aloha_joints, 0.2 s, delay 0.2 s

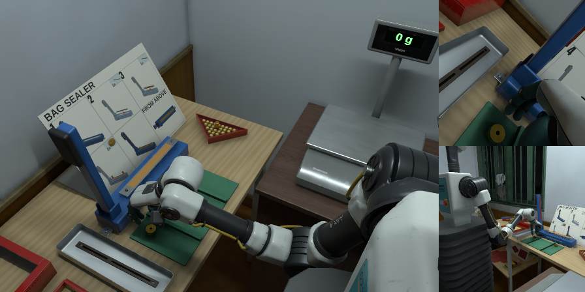R joints 11 9 105 5 -79 7, 495 -284 913, 0 0 -100, 100 -10 0, 39, tips 15 20 125, 24 74 125, 6 74 125, -10 40 66, -21 39 60. Torso joints 421. Base. Camera 182 221 1722, 18 -70 -69, -97 -25 0
[0.198, 0.154, 1.835, 0.079, -1.385, 0.129, 0.41, 0.015, 0.020, 0.125, 0.024, 0.074, 0.125, 0.006, 0.074, 0.125, -0.010, 0.040, 0.066, -0.021, 0.039, 0.060, 0.421, 0.000, 0.000, 0.000]

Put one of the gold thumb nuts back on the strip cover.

[0.173, 0.145, 1.771, 0.070, -1.295, 0.124, 0.39, 0.015, 0.020, 0.125, 0.024, 0.073, 0.125, 0.006, 0.073, 0.125, -0.010, 0.041, 0.066, -0.021, 0.039, 0.059, 0.421, 0.000, 0.000, 0.000]
